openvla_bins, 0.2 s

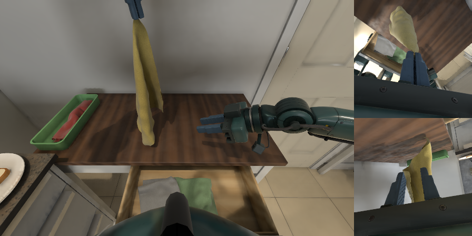R 78 21 420, -80 13 58, -39 62 -68, 27. L -87 -229 301, 13 66 74, 87 -44 24, 2. Base. Head 0 42. Camera 1280, 0 -74 -67

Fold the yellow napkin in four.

124 128 128 131 124 139 63 132 128 128 125 110 108 7 128 128 128 128 128
